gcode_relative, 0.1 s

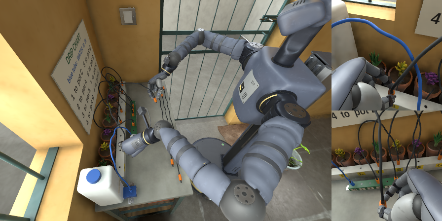R 552 13 193, -16 65 -74, 98 0 -22, 1, tips 15 36 124, 16 60 125, 7 45 62, -10 44 56, -22 42 51. L 637 279 143, 47 -39 -79, -61 -79 2, 0, tips 14 -38 124, 24 -58 126, 6 -45 63, -10 -43 55, -22 -42 50. Base. Camera 445 585 751, 5 -66 -75, -99 -14 6

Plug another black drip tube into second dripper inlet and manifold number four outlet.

T1 G91 G1 X2.3 Y3.5 Z-0.2 A-0.1 B0.1 C0.2 S0.0
T2 G91 G1 X10.1 Y0.2 Z-12.8 A0.2 B-0.7 C0.1 S0.0
T2 M100 (thumb) 1.5 -2.8 -2.5
T2 M100 (index) 1.1 4.7 -3.0
